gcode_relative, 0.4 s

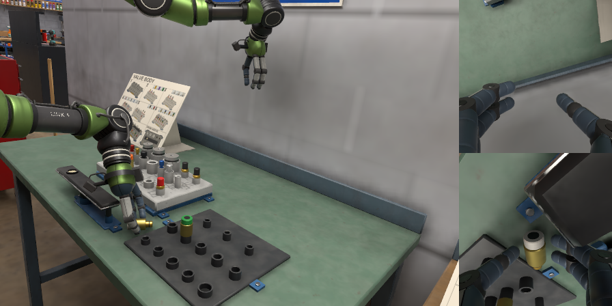R 378 -72 16, 28 2 -96, 5 100 3, 40, tips 0 -29 146, 12 28 147, -12 27 147. L 744 301 312, 0 0 -100, -17 99 0, 53, tips 0 36 146, 12 -34 147, -12 -34 147. Base. Camera 400 -798 440, 24 92 -32, 97 -23 9

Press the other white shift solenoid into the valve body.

T1 G91 G1 X-0.2 Y-0.1 Z-1.4 A-0.4 B0.0 C0.0 S30.4
T1 M100 (thumb) 0.0 5.2 0.0
T1 M100 (index) 0.0 -5.7 -0.1
T1 M100 (middle) 0.0 -5.9 0.0
T2 G91 G1 X0.0 Y0.0 Z0.0 A0.0 B0.0 C0.0 S53.6
